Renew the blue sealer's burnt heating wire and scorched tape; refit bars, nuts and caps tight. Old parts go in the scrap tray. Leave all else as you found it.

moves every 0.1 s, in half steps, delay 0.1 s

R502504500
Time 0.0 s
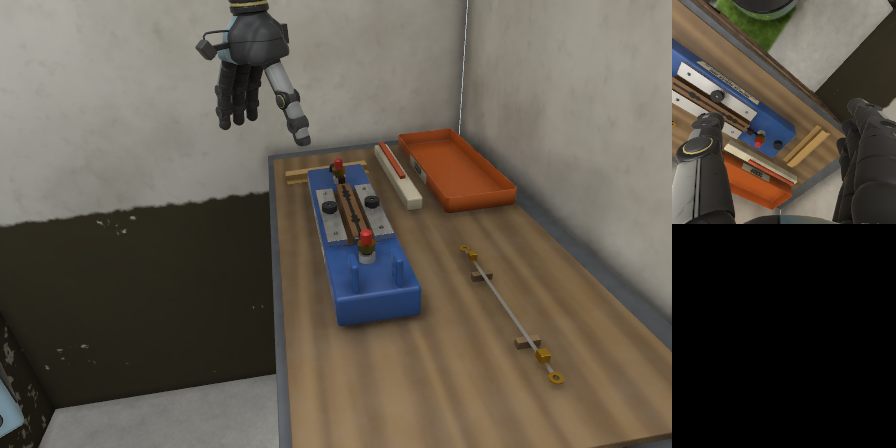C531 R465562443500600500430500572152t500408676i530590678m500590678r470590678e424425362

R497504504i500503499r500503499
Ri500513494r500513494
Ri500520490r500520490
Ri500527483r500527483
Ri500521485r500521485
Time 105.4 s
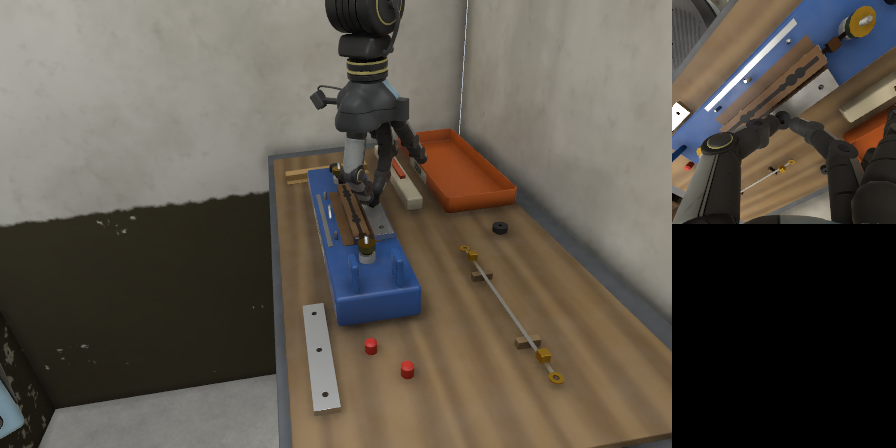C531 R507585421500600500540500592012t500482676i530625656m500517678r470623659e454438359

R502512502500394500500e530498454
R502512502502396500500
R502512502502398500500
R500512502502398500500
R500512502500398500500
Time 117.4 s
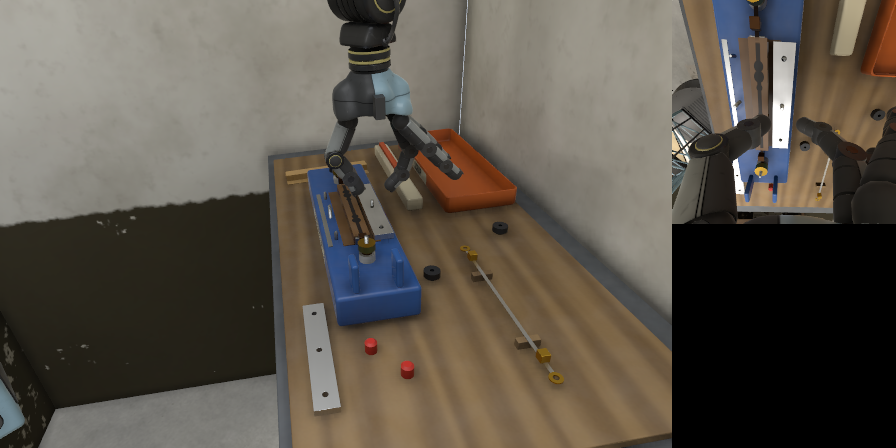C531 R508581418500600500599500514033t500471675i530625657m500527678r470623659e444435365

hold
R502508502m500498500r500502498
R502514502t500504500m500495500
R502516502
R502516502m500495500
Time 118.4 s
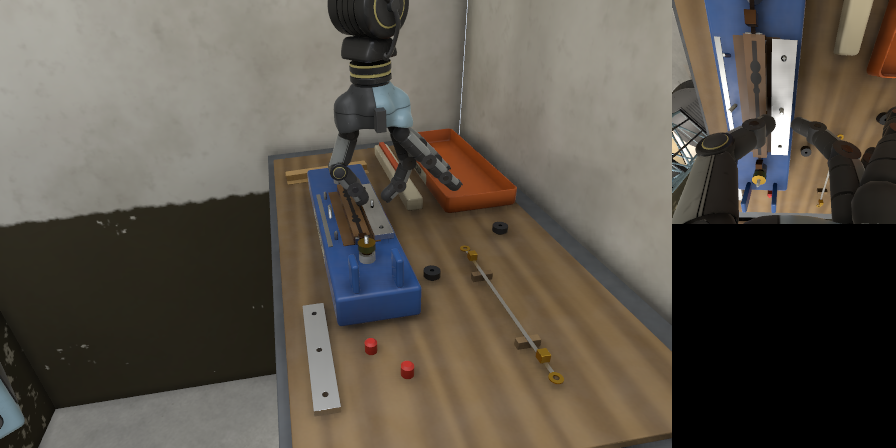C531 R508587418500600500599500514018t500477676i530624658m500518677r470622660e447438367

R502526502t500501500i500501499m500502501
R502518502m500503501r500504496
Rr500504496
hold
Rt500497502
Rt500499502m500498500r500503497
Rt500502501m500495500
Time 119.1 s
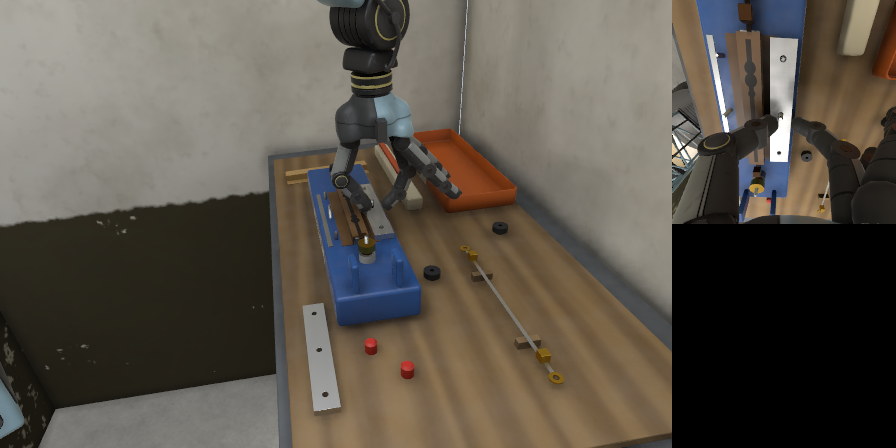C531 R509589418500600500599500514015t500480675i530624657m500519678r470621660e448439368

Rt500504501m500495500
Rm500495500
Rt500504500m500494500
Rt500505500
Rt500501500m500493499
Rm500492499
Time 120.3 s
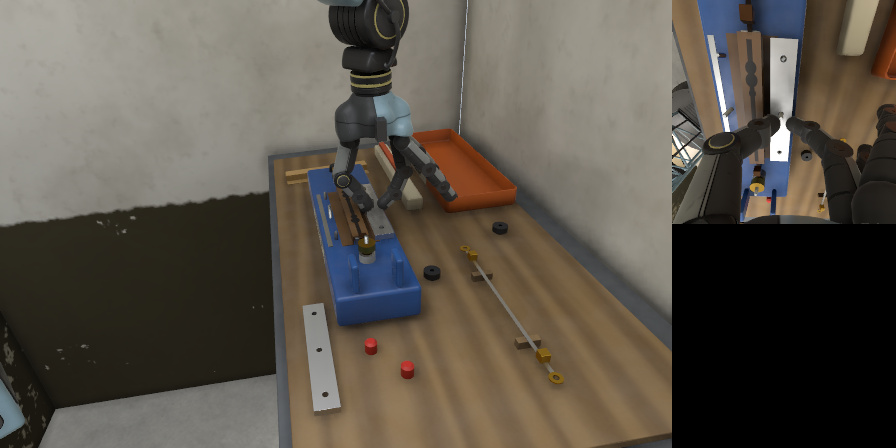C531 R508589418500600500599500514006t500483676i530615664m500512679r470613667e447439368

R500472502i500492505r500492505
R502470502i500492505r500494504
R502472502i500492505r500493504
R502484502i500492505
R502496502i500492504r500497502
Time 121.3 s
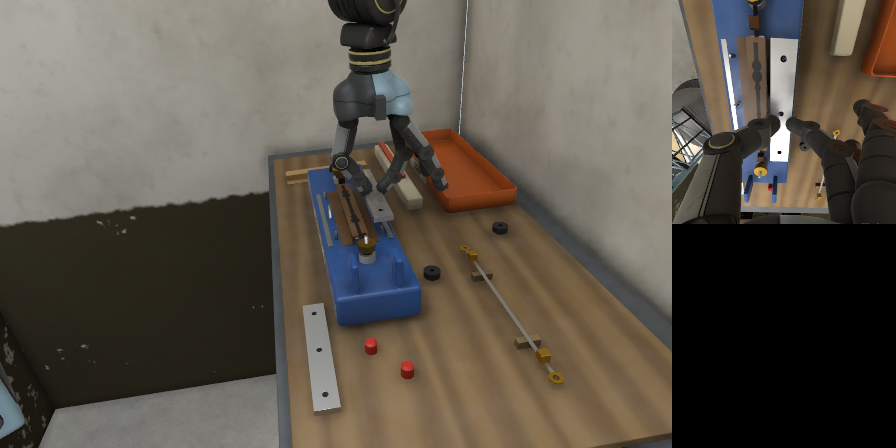C531 R510581418500600500599500515006t500483676i530595676m500512679r470599675e445436365

R571492487500492500500e532506477
R600500482500490502500
R619504479500488502500
R623504482500488500500
R621506481500488498500
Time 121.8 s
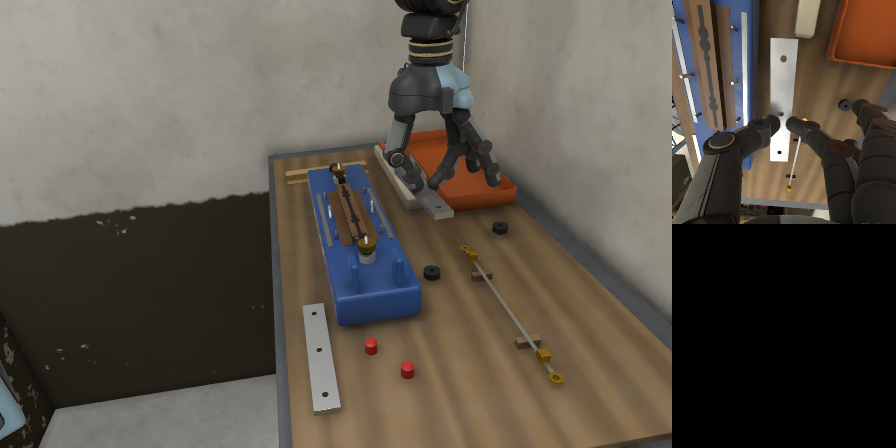C531 R535579413499600500597501524006t500483676i530594676m500512679r470598675e460444362

R617518481500488498500
R592552483500490498500
R560586490500494498500
R529600499
R510592502
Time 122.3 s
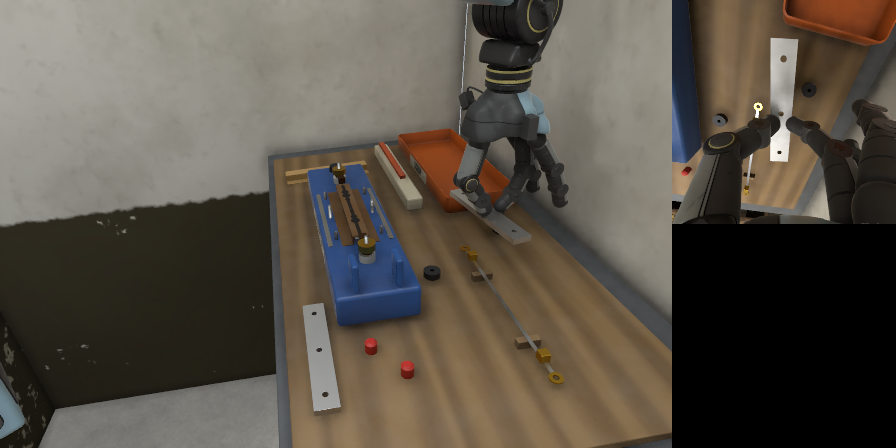C531 R556594409499600500595501531006t500483676i530594676m500512679r470598675e476460363

R500566502
R497540504
hold
R500506502
R500506502
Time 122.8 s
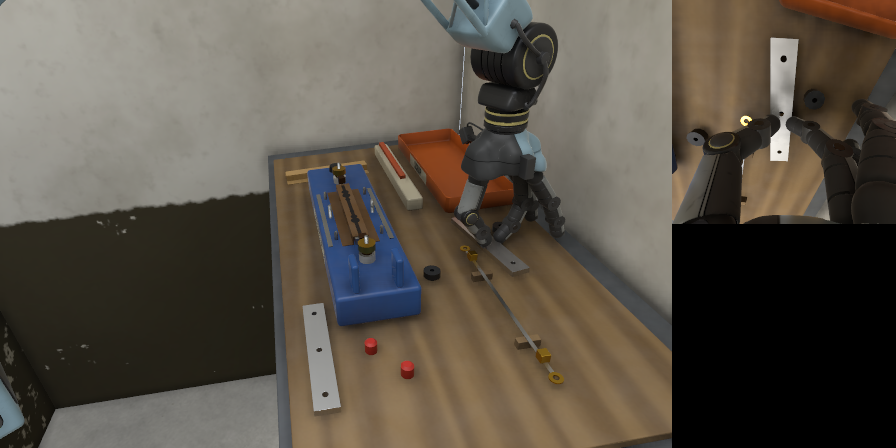C531 R555603409500600500595500531006t500483676i530594676m500513679r470598675e478464365

hold
Ri500501500r500499500
Rt500515494i500508496m500479489r500506496
Rt500504497i500517491m500494495r500516490
Rt500496499i500525484m500506499r500521487
Rt500495500m500507500r500520486
Rt500494501i500513490m500508501
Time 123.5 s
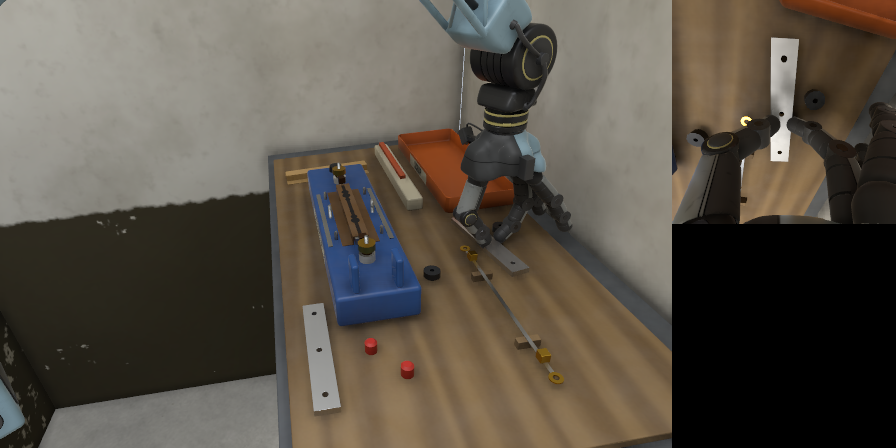C531 R555603409500600500595500531012t500482675i530618662m500516678r470618663e478464365

Rt500494501i500507494m500504501r500507494
Ri500504497m500501500
hold
hold
R502500502
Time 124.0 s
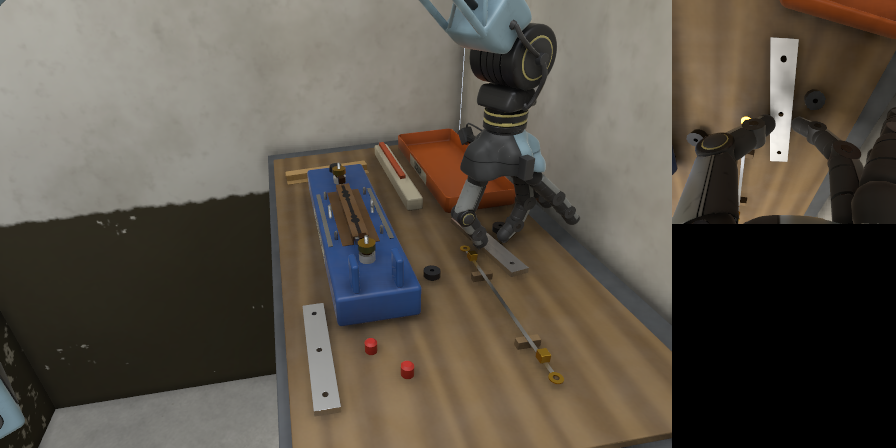C531 R555603409500600500595500531021t500476676i530625656m500520678r470624657e478464365

R502486502
R500464502t500501500
R493432503t500502500
R481414507
R442430517500504502500
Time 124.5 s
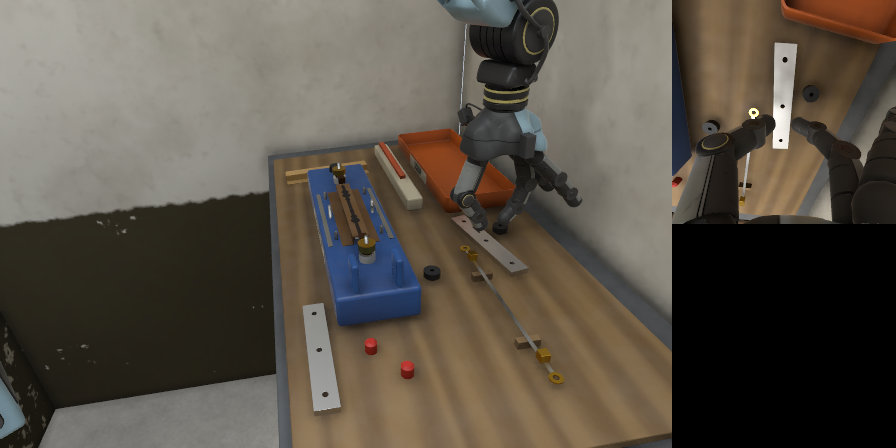C531 R553590409501600500595499531019t500477676i530625657m500520678r470624657e473456363

R404460527500510502500
R383482533500512502500
R379490535500510500500
R379494533500510500500
R379494533500510502500
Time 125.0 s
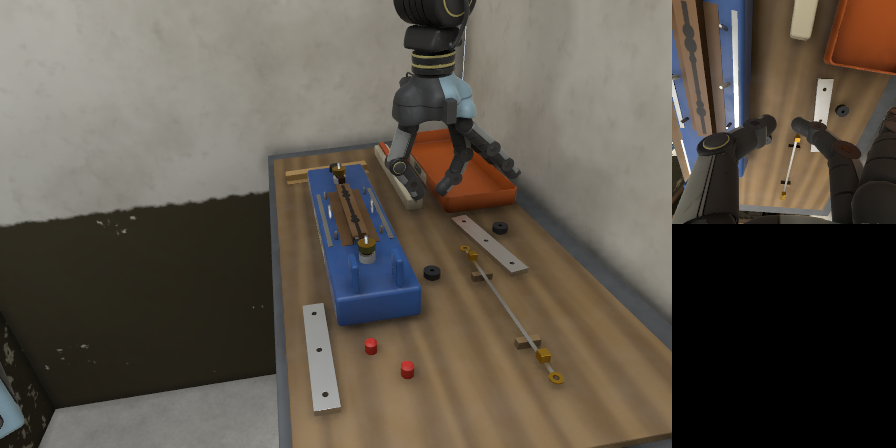C531 R524583417501600501598499522019t500478676i530625657m500520678r470625657e454441365

R383494531500510502500
R392496531498510502500
R415498524498508502500
R442500517500504502500
R474500508
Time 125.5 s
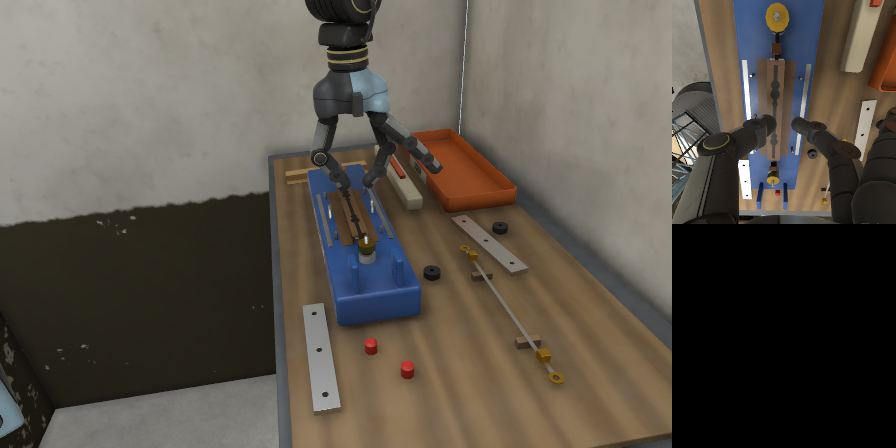C531 R499581424501600500599499514019t500478676i530625657m500520678r470625657e439434367

hold
R502504502
hold
Rt500499500m500501500
R502508502t500495500m500505500
R502512502t500494500m500506500
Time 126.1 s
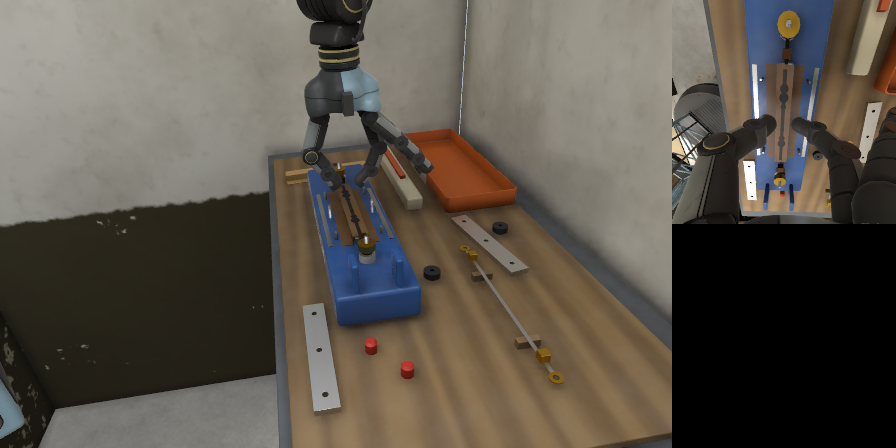C531 R498581424500600500599500515020t500477676i530625657m500521678r470625657e439434367

R502514502
R502514500
R500516500
R500520500
R502526502
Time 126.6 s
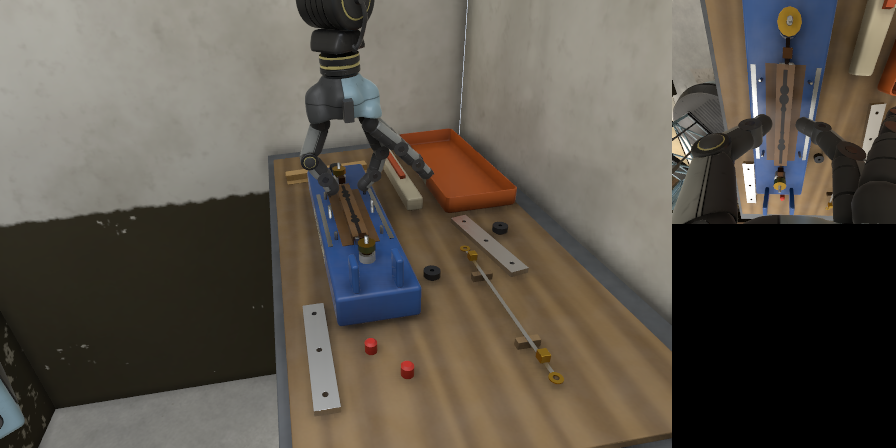C531 R497584424500600500599500515031t500472676i530625657m500526678r470625657e440435368

R502532502
R502534502
R502530500
R502520500
hold
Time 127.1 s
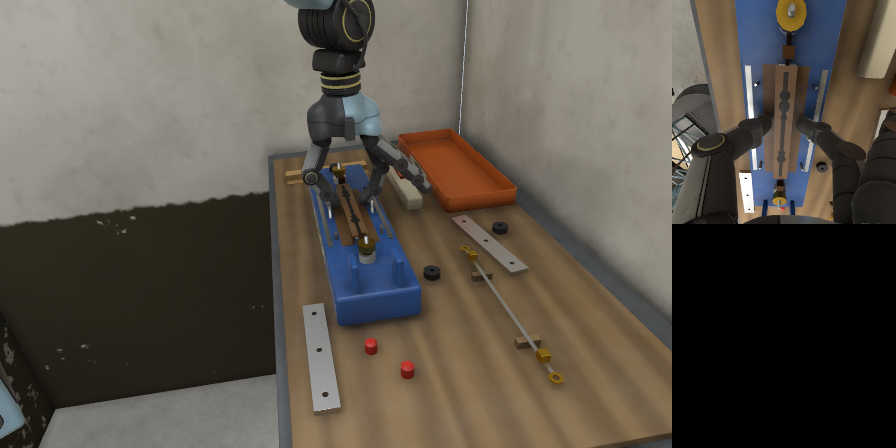C531 R498591424500600500599500515031t500472676i530625657m500526678r470625657e443438371

R500506502
hold
Rt500502500m500499501
Rt500505500m500496500
Rt500505500m500495500
Rt500501500m500495500
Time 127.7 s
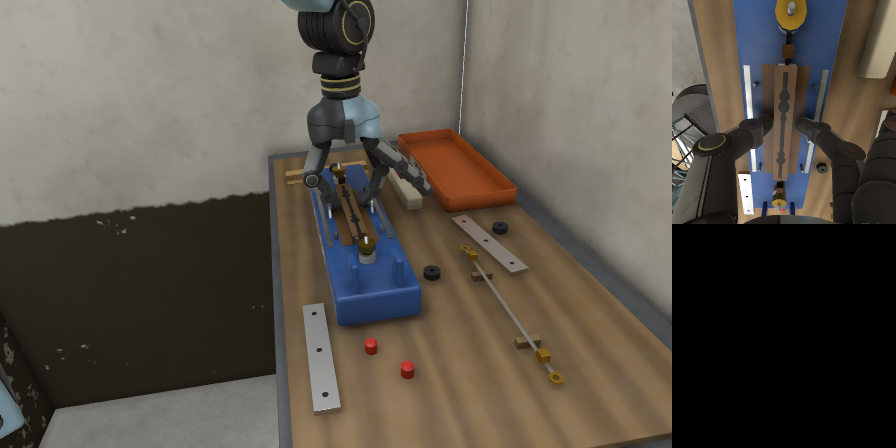C531 R497591424500600500599500515026t500474676i530625657m500523678r470625657e443438371

Rm500495500
Rt500503499m500498499
Rt500507498i500497502m500494498r500496504
Rt500508497i500492507m500492497r500493506
Rr500493506
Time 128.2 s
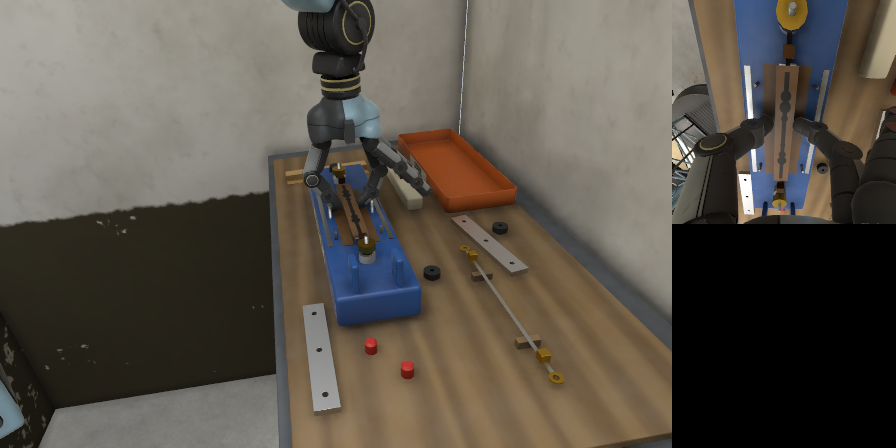C531 R497591424500600500599500515023t500474676i530622660m500521678r470621660e443438371

R502500502t500507498i500492506r500492506
R502490502i500492506r500492506
R502480502i500492506r500492506
R502472500i500492505r500492505
R502472500r500492505
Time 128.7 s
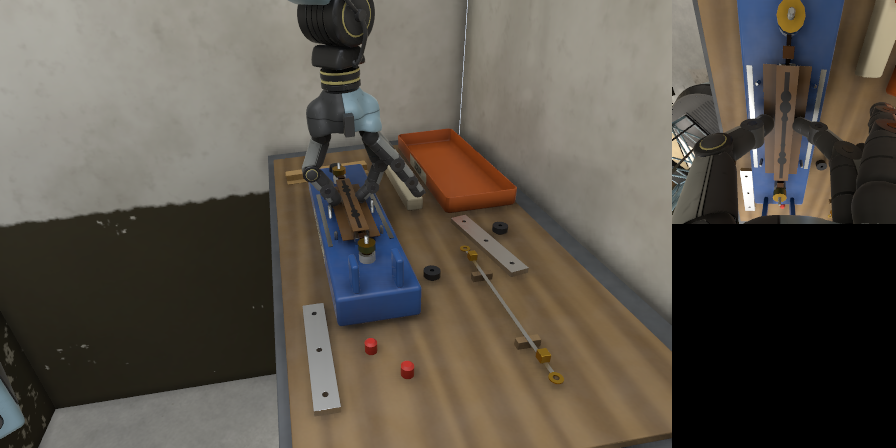C531 R497587424500600501599500515023t500474676i530609669m500521677r470609669e441436369

R502474502r500493504
R502486502i500494503r500493504
R502496502i500493504
Ri500493504r500495502
hold
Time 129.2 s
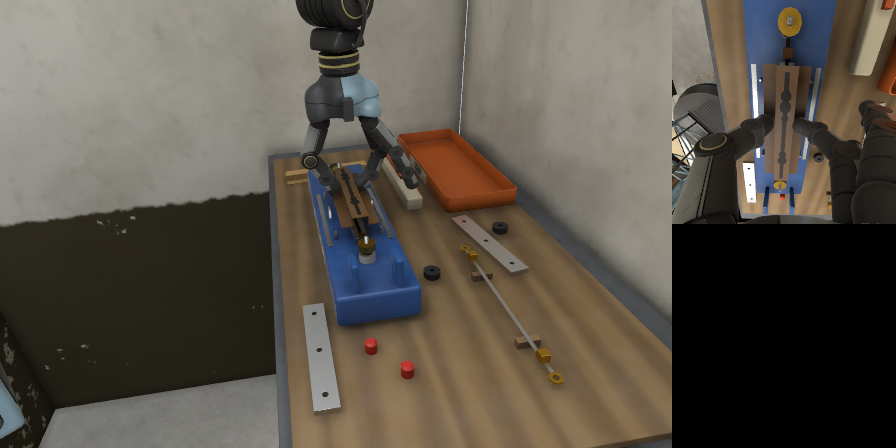C531 R497583424500600500599500515023t500474676i530600674m500521677r470599674e440434367

R502502502r500497501
R509496508500488500500r500496501
R518488513500474500500
R533490522500452498500
R544498530500432498500
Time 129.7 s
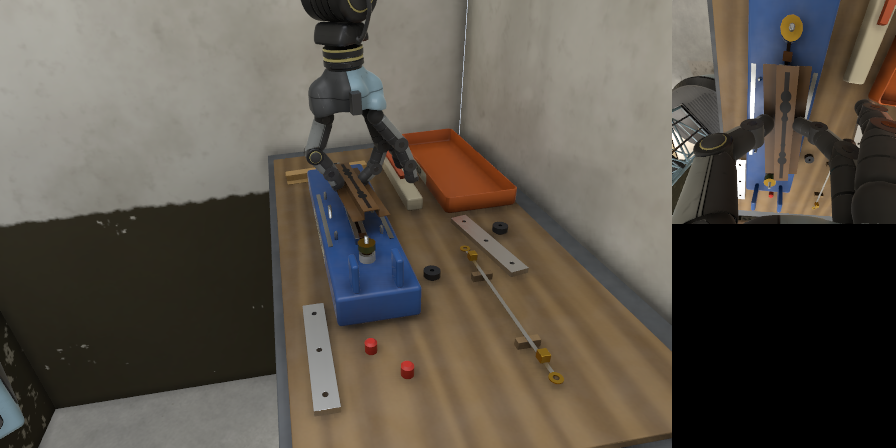C531 R501580426501600501594499533023t500474676i530598676m500521677r470594676e442435366

R553504535500420498500
R555506535500418498500
R553504537502418498500
R553504537502418498500
R555504535504418499500
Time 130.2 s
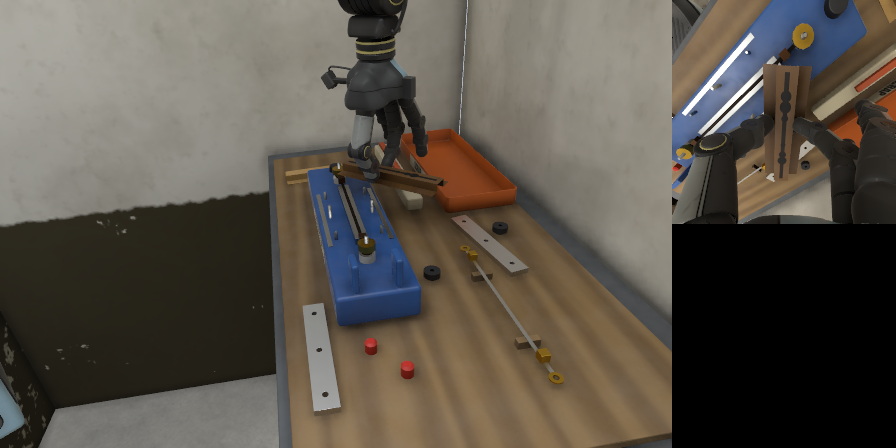C531 R515580435501600502546498589023t500474676i530598676m500521677r470594676e456443365

R555504535504418499500
R553504535504416499500
R553504537504416501500
R555504537504418501500
R555504535502418500500
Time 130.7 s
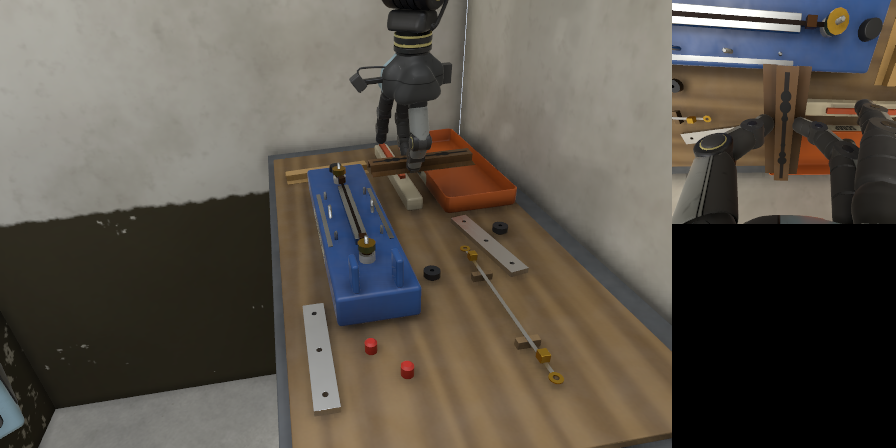C531 R529580444498600505471494596023t500474676i530598676m500521677r470594676e473455361

R555504537502418500500
R555506537504418501500
R555506537504418501500
R555504535502418502500
R553504537502420502500
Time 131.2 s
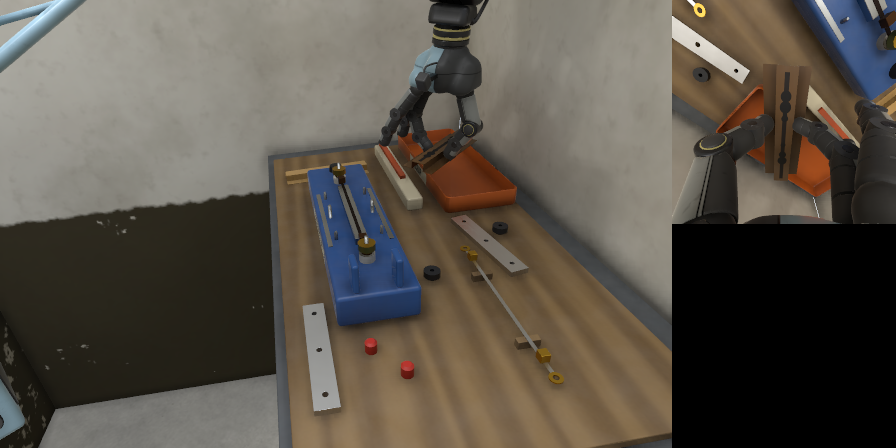C531 R543580453492600504413492549023t500474676i530598676m500521677r470594676e486474363

R553508537502422502500
R549516536502424500500
R545526536500430500500
R530540525500452500500
R514548514500478500500
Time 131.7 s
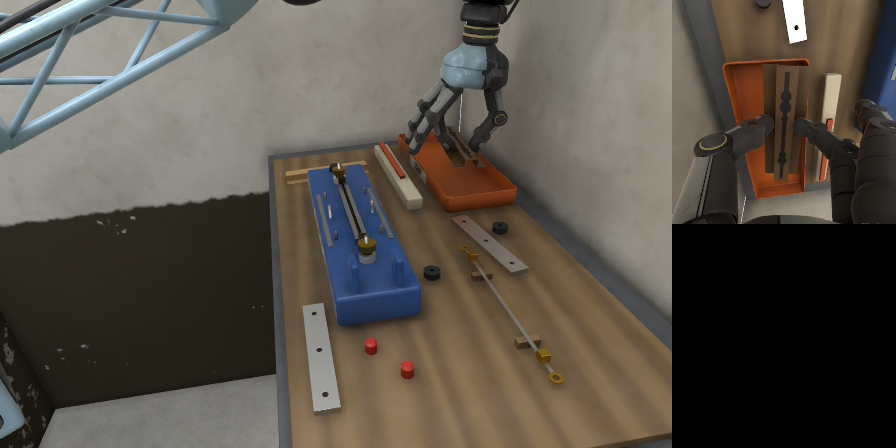C531 R554585460489599499401489488023t500474676i530598676m500521677r470594676e491498374

R505532505500494498500
R503514505
hold
hold
hold
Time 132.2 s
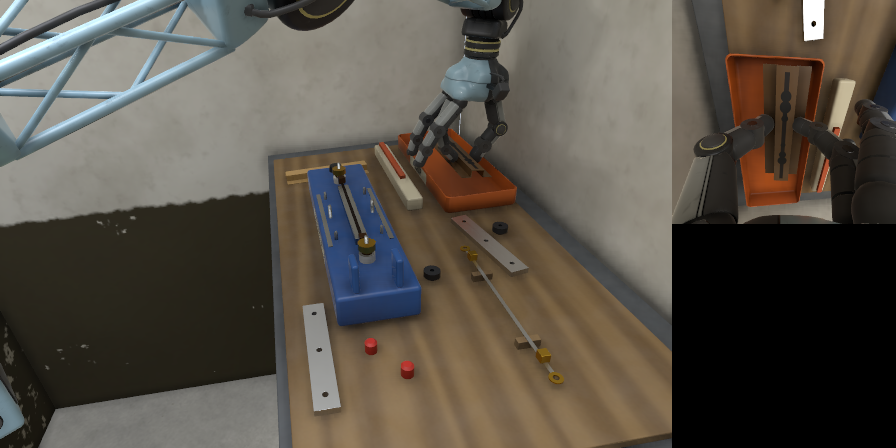C531 R555588461490599499402490486023t500474676i530598676m500521677r470594676e492500375

hold
hold
R503504505
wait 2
R504504503
hold
R504510503
R504524503
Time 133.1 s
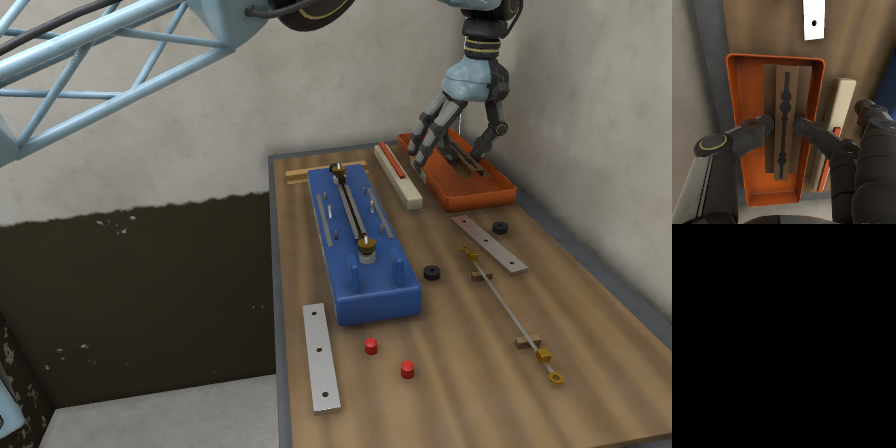C531 R555588461490599499402490486023t500474676i530598676m500521677r470594676e492500375

R504538503
R503548505
R503546505
R504538503
R504522503
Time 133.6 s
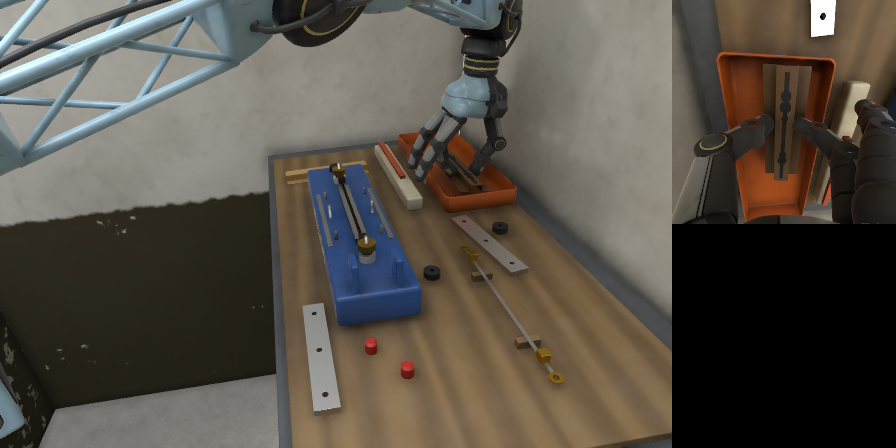C531 R555598461490599498402490486023t500474676i530598676m500521677r470594676e493505376

hold
R502506502
hold
R504504503
Rt500504499m500496499
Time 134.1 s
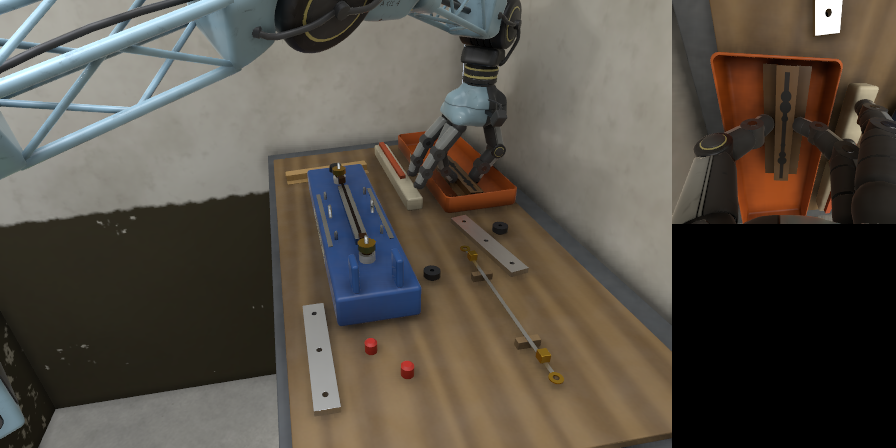C531 R555600461490599499402490486023t500474676i530598676m500521677r470594676e493505376

Rt500501500m500499500
Rt500499500m500501500
hold
Rt500498500m500502500
Ri500505497m500502500r500506498
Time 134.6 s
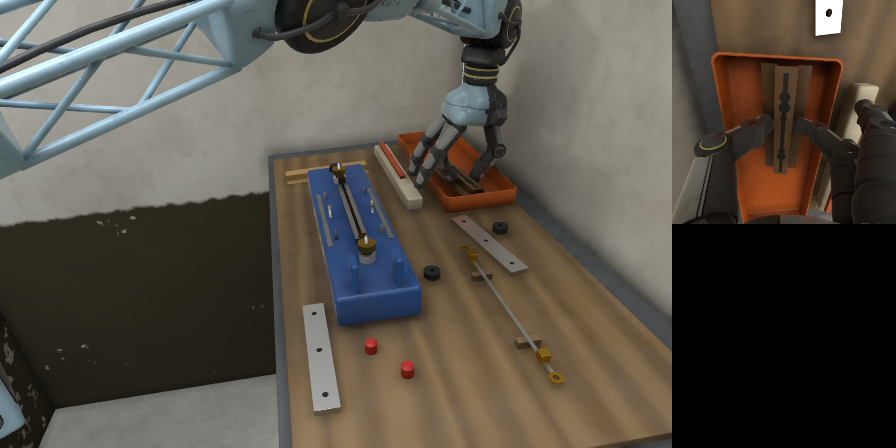C531 R555600461490599499402490486024t500474676i530598676m500522678r470594676e493505376

Ri500515491m500502500r500518491
Ri500520487r500520489
R502498502i500516489r500518488
R502486502i500512491r500514490
R504474503i500508494r500509492e503470482
